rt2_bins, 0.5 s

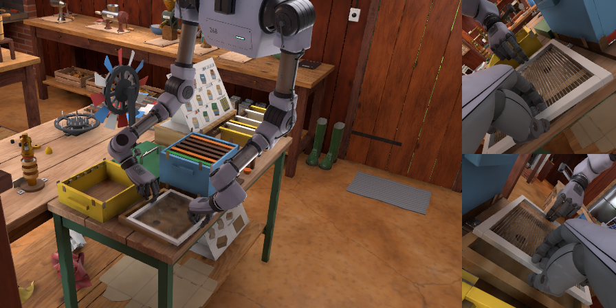R 310 -129 49, -4 17 -98, -17 97 17, 15, tips 15 33 124, 22 64 125, 5 63 124, -11 40 66, -27 37 59. L 268 99 40, 3 -15 -99, -17 97 -15, 9, tips 14 -33 124, 21 -58 125, 5 -57 125, -12 -42 56, -28 -40 52. Base. Camera 1159 972 962, -68 -58 -46, -68 73 8

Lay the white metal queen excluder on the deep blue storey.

0 128 128 128 128 128 128 255 128 130 128 128 125 128 128 125 128 128 128 128 128 128 128 128 128 128 128 128 128 255 128 128 128 128 128 128 128 128 128 128 128 128 128 128 128 128 128 128
